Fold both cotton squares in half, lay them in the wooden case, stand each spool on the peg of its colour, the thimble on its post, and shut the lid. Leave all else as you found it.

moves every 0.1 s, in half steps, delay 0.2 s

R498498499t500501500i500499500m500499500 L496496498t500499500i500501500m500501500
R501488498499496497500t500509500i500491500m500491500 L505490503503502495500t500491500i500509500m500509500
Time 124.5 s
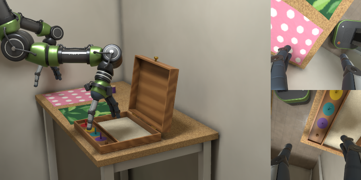C517 R463640629500600500560500580126t500425646i512574647m488574647e388571645 L384640778500600500440500420126t500575645i512426647m488426647e331541751

R504474497498492495500t500512500i500488500m500488500 L522480509507504488500t500488500i500512500m500512500
R508450497497484492500t500511500i500489500m500489500 L541466517513508480500t500489500i500511500m500511500
R511430501496476491500t500510499i500490499m500490499 L559448522518514474500t500489500i500511500m500511500
R510414503495468488500t500511500i500489500m500489500 L567434524521518468500t500489500i500511500m500511500
R504408509492464489500t500511500i500489500m500489500 L564424520524522467500t500489500i500511500m500511500
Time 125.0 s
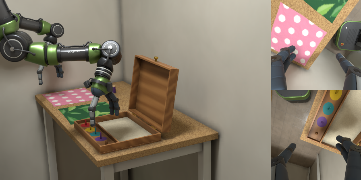C517 R465635629503600499555499583107t500437646i512561647m488561647e387572645 L389637780507600504438508422107t500563646i512439647m488439647e329545749

R497406514494464490500t500512500i500488500m500488500 L557416516524524467500t500489500i500511500m500511500
R491408522493464492500t500501500i500500499m500500499 L547412509526526468500t500494500i500503500m500503500
R482410526495462493500t500508500i500494500m500494500 L540412505527528471500t500493500i500505500m500505500
R475414530494462495500t500503500i500496500m500496500 L532412499527530474500t500497500
R470418532496462495500t500504500 L525412495528532476500t500496500i500504500m500504500
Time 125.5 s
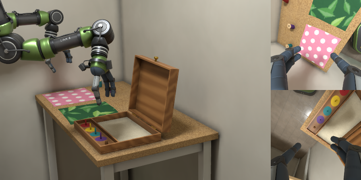C517 R466617632510599496533500595081t500450646i512549647m488549647e380573646 L402620784531593518431535437080t500548646i512452647m488452647e323553743

R464422533495462497500t500504500i500496500m500496500 L520414492529532479500t500496500
R459426535496462498500t500514498i500490499m500490499 L515418490528534481500t500487498i500510499m500510499
R456428536496460500500t500504500i500496500m500496500 L511424488528534485500t500500499i500501500m500501500
R454432537496460500500t500498500i500501500m500501500 L506432489530536491500t500503500i500501500m500501500
R454436537496460500500 L503442490530536495500i500497500m500497500
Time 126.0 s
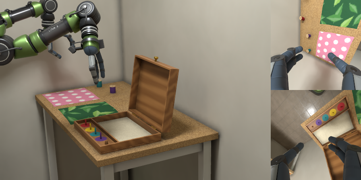C517 R459600639514599496505503600061t500462645i512539646m488539646e372575647 L408602784550582526426557463062t500539645i512459647m488459647e318559736

R451442538496462500500 L499450493530536500500
R448448538495462502500t500498500 L495456493529536504500
R446454539495462504500 L491458495530536507500
R444462538495462506500 L488462493530536511500
R442470537495462506500 L485464494529536513500
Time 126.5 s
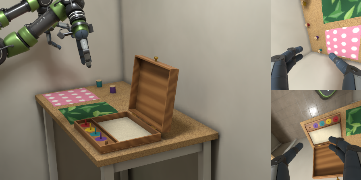C517 R450588647515599497477507597069t500456646i512542647m488542647e365576647 L409591782559576528422562496070t500544646i512457647m488457647e315562732

R442476537496462507500 L481468492528534515500
R442482537496462507500 L480468492527534517500
R443486540497462510500 L477468488526534518500
R443490540497462510500 L473466486527534521500
R443494540497462510500 L471466482527534521500
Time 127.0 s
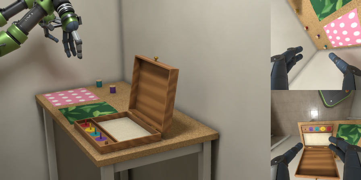C517 R438582655511599497451508587069t500456646i512542646m488542646e357576645 L406584780558576528419551529070t500544646i512457647m488457647e313563729

R444500538497464510500 L467468481526532523500
R445508536496464512500 L465468481525530525500
R445514536494464515500 L460468481525530526500
R444520534493464517500 L457468479525530526500
R444522534493464517500 L454470476524528528500
